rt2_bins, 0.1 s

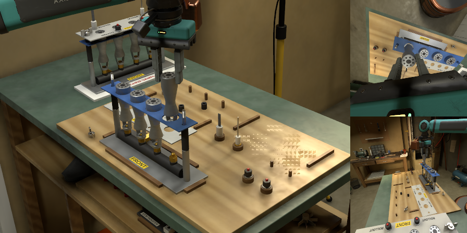R 659 -131 1117, 0 0 -100, -69 73 0, 35. Camera 218 -1101 1608, 37 79 -48, 89 -44 -5

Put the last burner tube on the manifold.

0 128 128 114 128 128 128 197
